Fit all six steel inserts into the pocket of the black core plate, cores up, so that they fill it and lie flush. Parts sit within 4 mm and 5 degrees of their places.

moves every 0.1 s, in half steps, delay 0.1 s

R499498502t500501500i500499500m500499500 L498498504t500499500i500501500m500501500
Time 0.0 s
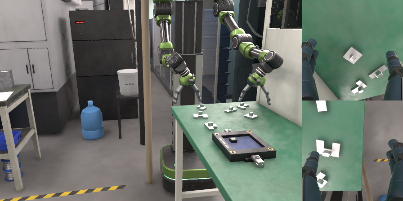C516 R549601594502599490402500481126t500425646i512574647m488574647e525550683 L640601583497600492407500536126t500575645i512426647m488426647e645528665

R497496503500492500500t500509500i500491500m500491500 L499498508t500491500i500509500m500509500
R491496500502480501500t500512500i500488500m500488500 L497496512t500488500i500512500m500512500
R483492499504460502500t500511500i500489500m500489500 L497494523500498500500t500489500i500511500m500511500
R475490498505438504500t500510499i500490499m500490499 L495492533t500489500i500511500m500511500
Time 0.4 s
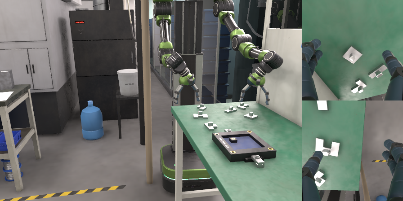C516 R548601594502600491404500472109t500436646i512562647m488562647e525548680 L639601584497600492406500535110t500564646i512437647m488437647e644530667

R466488498492426509500t500511500i500489500m500489500 L491492546500496500500t500489500i500511500m500511500
R461486500470424513500t500511500i500489500m500489500 L487490560500494500500t500489500i500511500m500511500
R461486505451428518500t500512500i500488500m500488500 L484488576500494500500t500489500i500511500m500511500
R463488506439430524500t500511500i500489500m500489500 L481486588500492500500t500489500i500511500m500511500
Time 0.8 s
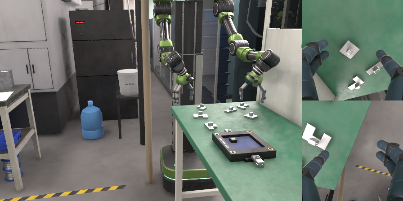C516 R542599592501598480423488437085t500448646i512550647m488550647e524548680 L638600592497600492406500533085t500552646i512449647m488449647e643541677

R466488507438430532500t500511500i500489500m500489500 L481486594498490499500t500489500i500511500m500511500
R470490504444428539500t500511500i500488500m500488500 L480486596496486500500t500489500i500511500m500511500
R471490502453426547500t500512500i500488500m500488500 L481488599491482500500t500489500i500512500m500512500
R471492501464422552500t500512500i500488500m500488500 L481488603488478502500t500488500i500512500m500512500
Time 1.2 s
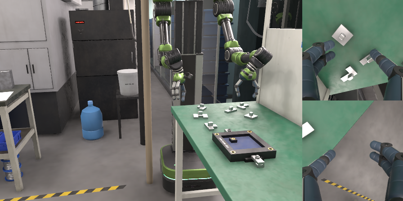C516 R537597592497586450458453422058t500462646i512537647m488537647e525556692 L635597607498599489403501526060t500539646i512462647m488462647e640554693

R471494501474422559500t500512500i500488500m500488500 L478490610488476503500t500488500i500512500m500512500
R471494502483422560500t500505500i500496500m500496500 L477488619488476503500t500488500i500512500m500512500
R469494502492422564500t500510497i500492498m500492498 L475490622491480505500t500490497i500508498m500508498
R469494502502422566500t500505500i500496500m500496500 L476490625493482506500t500496500i500504500m500504500
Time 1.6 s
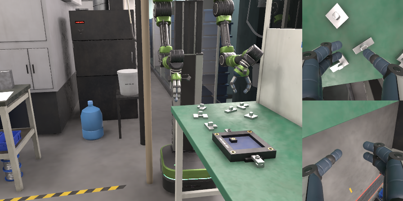C516 R532596592496578438511439422039t500472645i512528647m488528647e527558697 L632596625498598482401501513033t500525646i512475647m488475647e637564715

R467494501513424567500t500510497i500492498m500492498 L476494625496484505500t500491497i500507498m500507498
R466494498521426566500t500519493i500484495m500484495 L476496625498486504500t500483494i500513496m500513496
R463494499531428564500t500503499i500497499m500497499 L474498624503490503500t500496499i500504499m500504499
R462494503540430559500t500510497i500492498m500492498 L474498624506492502500t500506502i500497501m500497501
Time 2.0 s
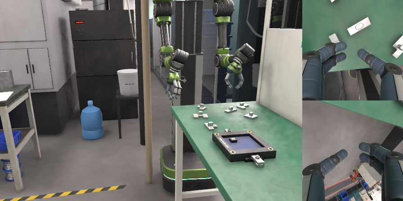C516 R526596592492582443562459433011t500487641i512515643m488515643e529558696 L628595645497598480400498505011t500513641i512485644m488485644e634567736

R463494519541430551500t500489505i500507503m500507503 L474500624508494501500i500493503m500493503
R464494543536428542500 L474502624511496500500
R467498581530424532500 L474504624516500498500
R469500617519420526500 L474504624519502497500
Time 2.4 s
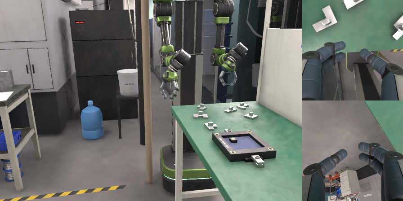C516 R521595597490590458591490459026t500478645i512521646m488521646e529559698 L624596664497599485400498502028t500523645i512478647m488478647e631567754

R472502645512420518500 L474506624519504495500
R474504659505422513500 L475508622519504495500
R478504665503424508500 L474512624517502496500
R480504666499428506500 L475514622512498498500
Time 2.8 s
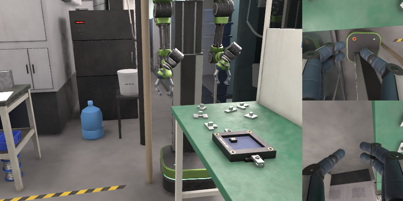C516 R517596621501592461600500501028t500477646i512522646m488522646e524567726 L620597684500600496400500504028t500523645i512478647m488478647e630563769

R485504666498438504500 L476516620507494499500
R489506665499450502500 L478516621504490500500
R498508665500466500500 L479514613504490502500
R503512663503480499500 L482512601502490501500
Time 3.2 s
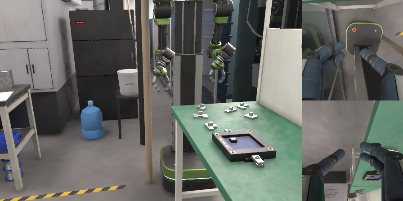C516 R515597647511592462595501532028t500477646i512522646m488522646e521565758 L617599704500600499400500500028t500523645i512478647m488478647e630554790

R508514663 L485510581
R510514662504498500500 L490508559500496500500
R511514655 L493506536
R511514646504500500500 L496502518502498501500
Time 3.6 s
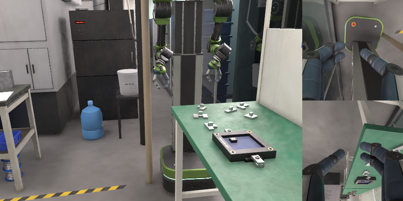C516 R517599674513592464594501535028t500477646i512522646m488522646e517554785 L615601715500600499400500497028t500523645i512478647m488478647e633545802

R507512623
R505510594
R503506558
R502504529
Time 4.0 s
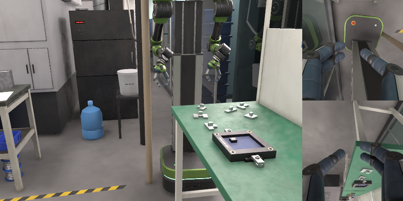C516 R518601691513593465593500536028t500477646i512522646m488522646e506542800 L615601716500600500400500496028t500523645i512478647m488478647e634545802

hold
hold
hold
hold
hold
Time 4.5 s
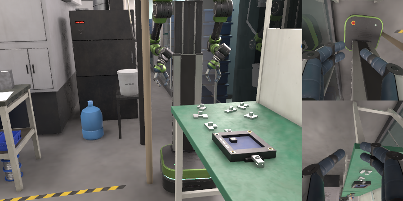C516 R519601693513593465593500535028t500477646i512522646m488522646e504540801 L615601716500600500400500496028t500523645i512478647m488478647e634545802

hold
B495501501
B487502502
B477503502
B468504503
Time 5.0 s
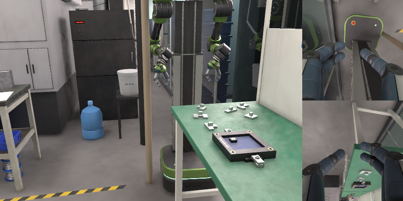C516 R519602695513593466593500536028t500477646i512522646m488522646e504541805 L615601718500600501400500496028t500523645i512478647m488478647e634545807

R500496509 B459505504
B452506506
B446506506
B441507507
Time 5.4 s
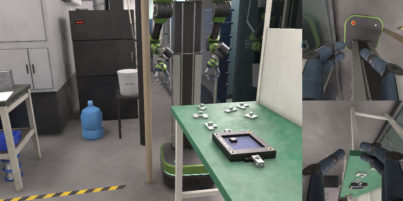C516 R521601712514593466593500537028t500477646i512522646m488522646e505540823 L617601737500600500400500495028t500523645i512478647m488478647e635545827

B437508507
B434508508
B432508508
B432508508
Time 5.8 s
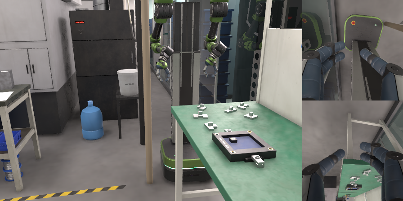C516 R525601737514593466592500539028t500477646i512522646m488522646e506541848 L620601764500600500400500493028t500523645i512478647m488478647e635545856

B433508507
B435508507
B439508507
B444507506
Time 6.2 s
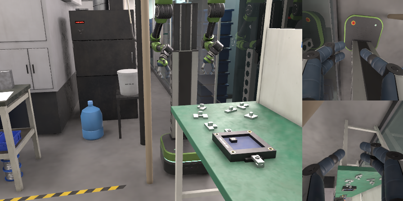C516 R527601765515593466591500541028t500477646i512522646m488522646e507541874 L622601794500600500400500490028t500523645i512478647m488478647e636545884

B450506505
B457505505
B465505505
B474503503
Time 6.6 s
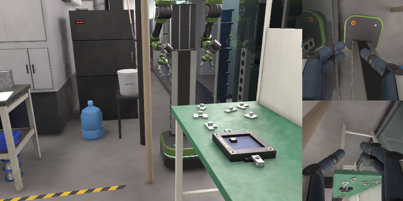C516 R529601784516593466591500542028t500477646i512522646m488522646e507541891 L623601815500600500401500489028t500523645i512478647m488478647e635545903

B483502502
B492501501
B498499500
B500494500
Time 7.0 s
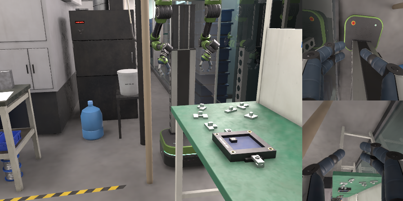C516 R529601790516593466590500543028t500477646i512522646m488522646e507541896 L623601821500600500401500488028t500523645i512478647m488478647e635545908

B500489500
B500483500
B500478499
B499472499
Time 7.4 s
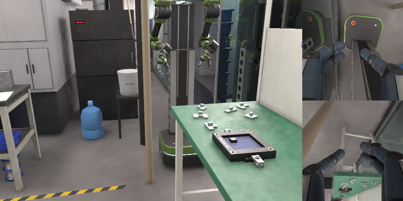C516 R525601789516593466590500543028t500477646i512522646m488522646e500541895 L619601820500600500401500488028t500523645i512478647m488478647e629545907

B499468500
B500463500
B501459500
B500454499
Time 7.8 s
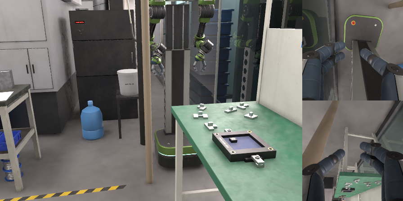C516 R511601788516593466590500543028t500477646i512522646m488522646e485541894 L604601818500600500401500489028t500523645i512478647m488478647e614545906

B500450499
B500446499
B500443499
B500440499
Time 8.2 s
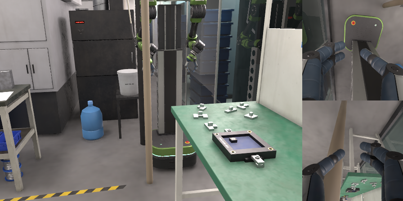C516 R489601785516593466591500542028t500477646i512522646m488522646e464541891 L583601816500600500401500489028t500523645i512478647m488478647e593545903

B500436500
B500433500
B500431499
B500430499
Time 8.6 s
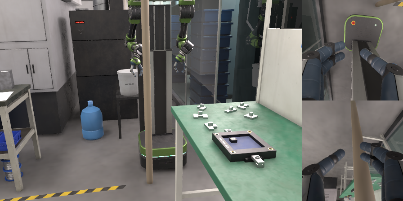C516 R463601782516593466591500542028t500477646i512522646m488522646e437541888 L557601813500600500401500489028t500523645i512478647m488478647e566545900

B500428499
B500426499
B500425499
B500425499
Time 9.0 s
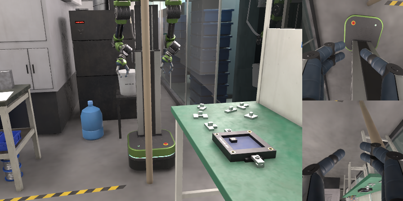C516 R432601779516593466591500542028t500477646i512522646m488522646e407541885 L527601809500600500401500489028t500523645i512478647m488478647e535545896

B500425499
B500425499
B500426499
B500427499
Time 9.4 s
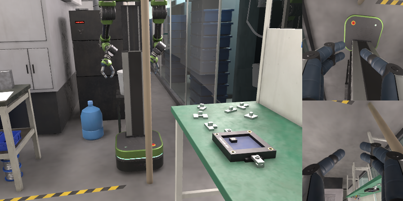C516 R401601776516593466591500542028t500477646i512522646m488522646e376541882 L495601806500600500401500489028t500523645i512478647m488478647e505545893

B500428499
B500429499
B500432499
B500435500
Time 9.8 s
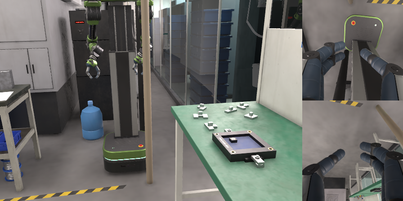C516 R371601773515593466591500542028t500477646i512522646m488522646e347541879 L466601803500600500401500490028t500523645i512478647m488478647e476545890

B500437500
B500440499
B500444499
B500448499
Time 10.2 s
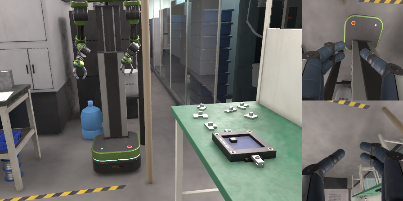C516 R346601771515593466591500541028t500477646i512522646m488522646e322541877 L440601800500600500401500490028t500523645i512478647m488478647e451545887

B500451500
B500455499
B500460500
B500465499
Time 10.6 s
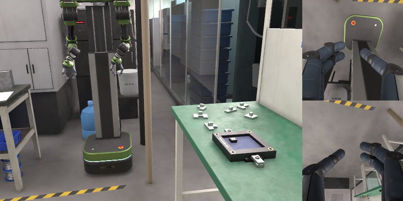C516 R326601769515593466591500541028t500477646i512522646m488522646e303541875 L420601798500600500400500490028t500523645i512478647m488478647e432545885

B500469500
B500474500
B500480500
B500485499
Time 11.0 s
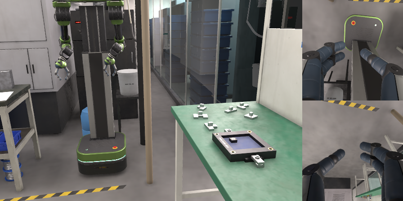C516 R314601767515593466591500541028t500477646i512522646m488522646e292541874 L408601797500600500400500490028t500523645i512478647m488478647e421545884

B500490499
hold
B501499501
B504498503
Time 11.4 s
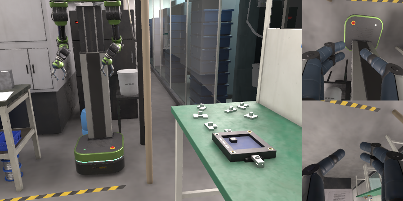C516 R310601767515593466591500541028t500477646i512522646m488522646e290541874 L404601796500600500400500490028t500523645i512478647m488478647e418545884

B507496505
B511495507
B515494509
B519492511
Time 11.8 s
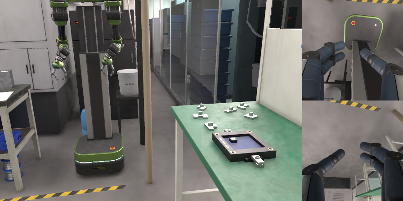C516 R311601763516593466591500542028t500477646i512522646m488522646e288541868 L405601794500600500401500489028t500523645i512478647m488478647e416545880

B522490513
B525489515
B529488516
B532487518
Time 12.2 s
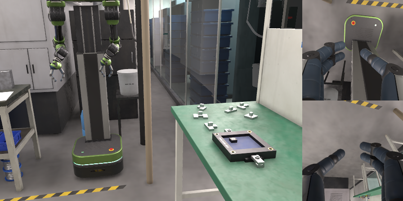C516 R310601751517593467589500546028t500477646i512522646m488522646e283541854 L403601785500600500401500485028t500523645i512478647m488478647e411545872

B535486521
B538484523
B542483524
B545481526
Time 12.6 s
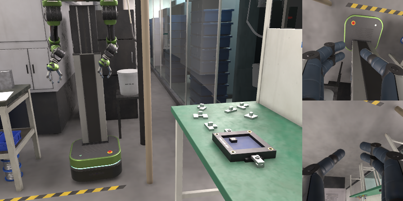C516 R311601733519593468586500551028t500477646i512522646m488522646e277541833 L402601772500600500402500479028t500523645i512478647m488478647e404545858

B548481528
B550480530
B553479531
B555477532
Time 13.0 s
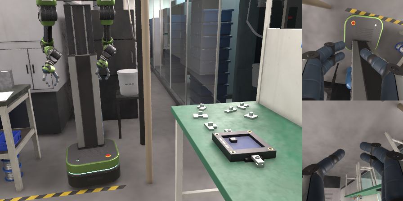C516 R314601708522593470581500558028t500477646i512522646m488522646e272541804 L401601755500600500404500471028t500523645i512478647m488478647e396545840

B558477534
B560476535
B562475537
B564474537
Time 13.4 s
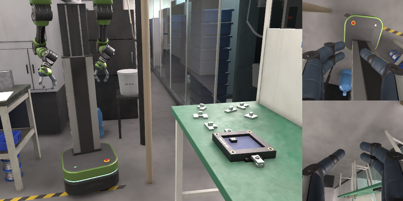C516 R320601678525593472575500566028t500477646i512522646m488522646e269541770 L402601734500600500408500462028t500523645i512478647m488478647e389545818

B566474539
B568474539
B569473540
B570472541
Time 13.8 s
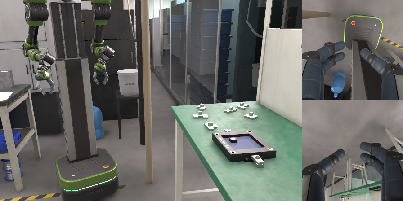C516 R330601646528593475567500574028t500477646i512522646m488522646e270541730 L406601710500600500412500452028t500523645i512478647m488478647e383545792

B572472542
B573472543
B574471543
B574471543
